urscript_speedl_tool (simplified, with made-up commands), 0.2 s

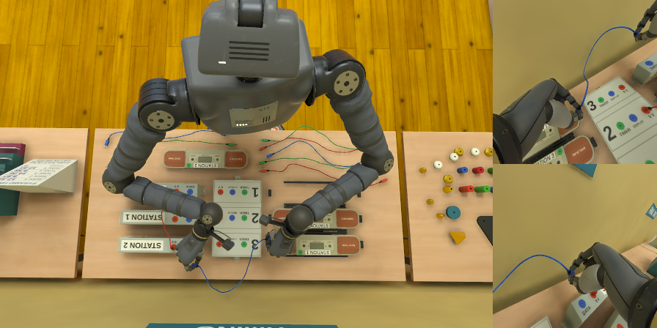R -173 1056 -179, 0 87 -50, -74 -34 -58, 0, tips 14 37 123, 19 58 125, 7 45 62, -10 43 56, -22 42 50. L 78 1071 -99, -27 95 12, 13 -9 99, 0, tips 17 -36 124, 16 -57 125, 7 -45 63, -10 -43 56, -22 -42 51. Base. Camera 1261, 0 99 15, 100 0 0

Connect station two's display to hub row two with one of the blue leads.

right: speedl(in_tool([-0.075, 0.020, -0.047, -0.08, 0.50, 0.83]), a=5)
right: rq_move(255)
right: set_thumb([0.000, -0.036, 0.017])
right: set_index([-0.006, 0.030, 0.014])
right: set_middle([0.000, 0.000, 0.000])
right: set_ring([0.000, 0.000, 0.000])
right: set_little([0.000, 0.000, 0.000])
left: speedl(in_tool([0.203, 0.081, 0.112, -0.07, 0.82, 0.06]), a=5)
left: rq_move(255)
left: set_thumb([-0.003, 0.018, 0.008])
left: set_index([-0.002, -0.015, 0.010])
left: set_middle([0.000, 0.000, 0.000])
left: set_ring([0.000, 0.000, 0.000])
left: set_little([0.000, 0.000, 0.000])
set_base([0.000, 0.000, 0.00])
